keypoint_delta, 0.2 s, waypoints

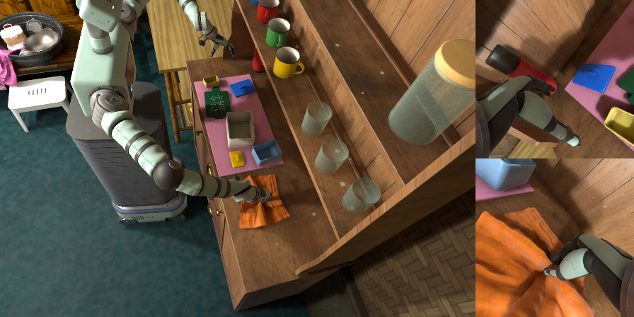R 183 1215 519, 1 100 0, 96 -1 27, 0, tips 13 33 105, 19 42 105, 3 38 105. L 3 1089 1223, 1 100 0, -100 1 -9, 81, tips 13 10 103, 18 -89 104, 3 -90 105. Base. Camera 1234, 6 86 51, 100 -7 0

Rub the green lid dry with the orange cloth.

R497463499506500500505499502t506540474i495473483m502488491 L500500500 B500500500
